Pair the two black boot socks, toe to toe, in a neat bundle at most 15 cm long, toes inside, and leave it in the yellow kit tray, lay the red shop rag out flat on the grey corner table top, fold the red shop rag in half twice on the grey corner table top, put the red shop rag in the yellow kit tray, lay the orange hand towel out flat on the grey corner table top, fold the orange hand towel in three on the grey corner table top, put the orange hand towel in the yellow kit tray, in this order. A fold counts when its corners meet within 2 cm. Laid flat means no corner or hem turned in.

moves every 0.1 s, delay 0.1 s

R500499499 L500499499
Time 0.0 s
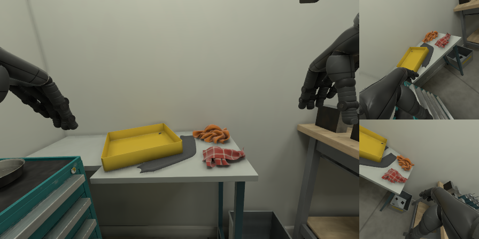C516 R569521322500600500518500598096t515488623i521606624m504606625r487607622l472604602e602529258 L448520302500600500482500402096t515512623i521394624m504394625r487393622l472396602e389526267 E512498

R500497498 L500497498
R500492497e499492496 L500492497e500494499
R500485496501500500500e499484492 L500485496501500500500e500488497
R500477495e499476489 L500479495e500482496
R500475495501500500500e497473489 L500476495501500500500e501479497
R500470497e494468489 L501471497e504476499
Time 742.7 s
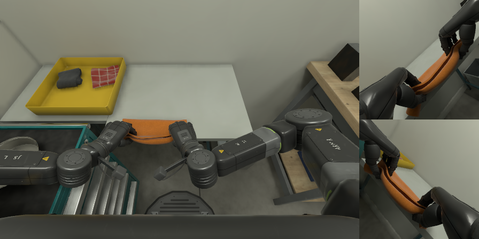C557 R497629316485591538468459585008t516532626i521557627m503554627r487548622l472549610e588591301 L458629316514592538470540414009t516469626i521443627m504446627r487452622l473451610e372563264 E500555

Rt501519495i499490497m501496497 L500499500t502466487i498519492m500509495
Rt502529489i499485494m500494495 Lt503464484i498521491m501511494
Rt503535485i498481492m501490494
Lt504466485
R502500500m501490495 Li497519492m500511495
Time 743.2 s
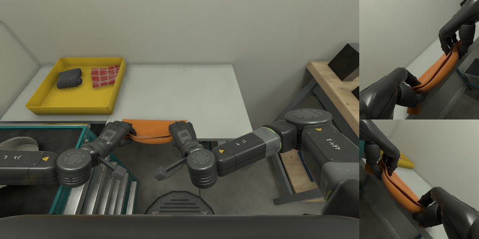C557 R497629316485591538468459585004t516535625i521556626m504554626r487547622l472549610e588591301 L457629315514592538470540414005t516465626i522445627m505446626r487452622l473451610e372563264 E500555

hold
hold
hold
Li492517493
R502498502499500500500 L501497502
R502493506498500499500 L501492506499500501500
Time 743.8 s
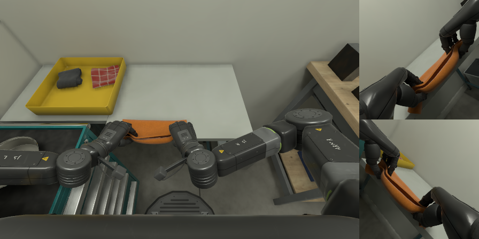C557 R497629316485591538468459585004t515536625i518556626m504554626r487547622l472549610e588591301 L457629316514591538470540414004t519466626i527446627m504447626r487452622l473451610e372563264 E500555

R501484512497500499500 L500484512498500501500i494519492
R500474520496501499500 L499474520496501502500
R496466525495502498500e495474515 L496467527495502502500
R491461528495504498500e485472519 L490462533495504503500
R483460526495506498500e475474521 L483461535495506503500i498520491
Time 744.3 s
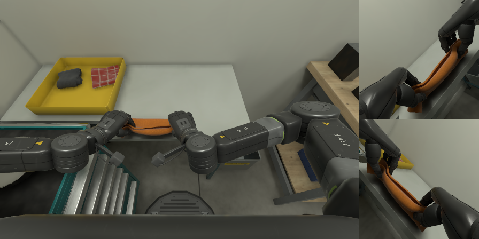C557 R497621322487593534468464588004t516536625i518556626m504554626r487547622l472549610e588585305 L457621322513593534468536412004t517465626i521445627m504447626r487453622l473451609e371558264 E500555

R477459525496508499500e465479519 L477459537496508502500
R473459523496510499500e458479518 L474459537496509502500
R472460523496511499500e456479516 L473460537496510502500
R471464522496510499500e454479513 L472463537497510502500
R468470521497510499500e453482509 L470468536498510501500
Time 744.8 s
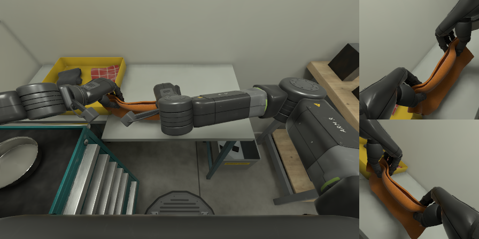C557 R486603333494596528479471594004t515536625i518556626m504554626r487547622l472549610e572574313 L447604338512596525456528415004t518465626i523445627m504447626r487453622l473451609e369546259 E500555

R464475520497510500500e450484506 L466474536498510501500e501493504
R458480520497511500500e446476503 L461479536498510502500e503501506
R454484521497511500500e444463501 L457484536498511502500
R452486521498511500500e444453497 L457486536499511502500
R456487519499510500500e447453492 L460487534499510501500
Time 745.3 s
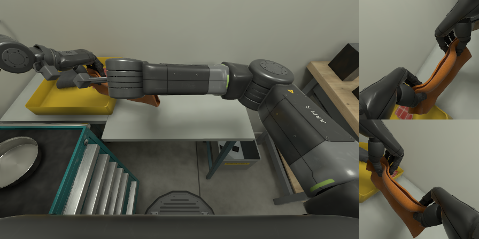C557 R468593343499597523495477597004t515536625i518556626m504554626r487547622l472549610e549563315 L430593355514597518442523422004t519465626i523445627m504448626r487453622l473451609e371542261 E500555

R467490514499508500500e459465490 L470489526499508501500
R478492509499505501500e470479491 L480491517500506501500
R491495504 L491494507
R498496500500501501500 L497496502
hold
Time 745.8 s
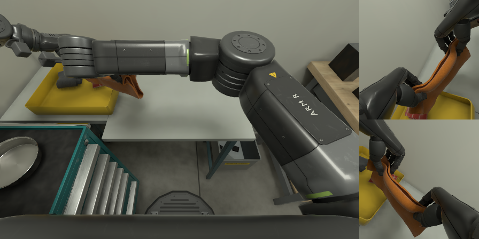C557 R454589349501598520506480598004t514536625i518556626m504554626r487548623l472549610e532549312 L417589366515598515432521429004t519465626i523445627m504448626r487453622l473451609e374542268 E500555

hold
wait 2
R501499499
hold
hold
B501500502
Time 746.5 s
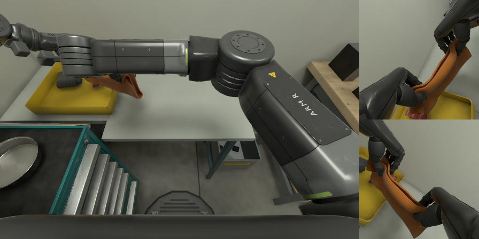C557 R453589350501598521506479598004t514536625i518556626m504554626r487548623l472549610e532549312 L417589366515598515432521429004t519465626i523445627m504448626r487453622l473451609e374542268 E500555

B505499511
B512498526
B520498542
B527498556
B532498566
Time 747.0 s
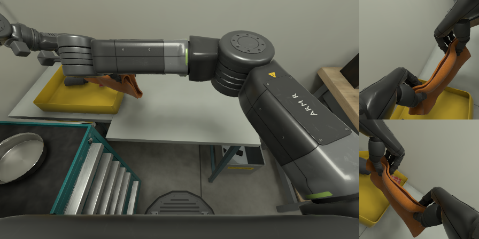C557 R453589350501598521506479598004t515536625i518556626m504554626r487548623l472549610e532549313 L417588366515598515432521429004t519465626i523445627m504448626r487453622l473451609e374542270 E500555

B535497572
B535497572
B532497568
B528498560
B522498547
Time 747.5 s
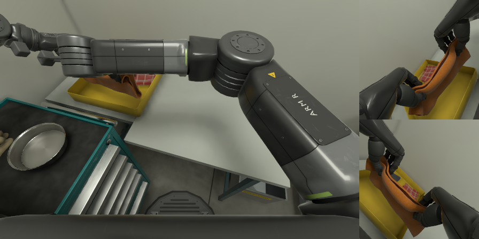C557 R453589350501598520506480598004t516536625i518556626m504554626r487547622l472549610e530549313 L417589366515598515432521429004t518465626i523445627m504448626r487453622l473451609e373542266 E500555

B516499533
B507499516
hold
hold
hold
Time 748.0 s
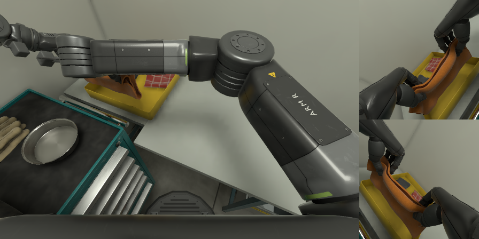C557 R454589349501598520506479598003t516537625i518556626m504554626r487547622l472549610e532549311 L417589365515598515432521429004t518465626i523445627m504448626r487453622l473451609e374542267 E500555

hold
hold
hold
hold
hold
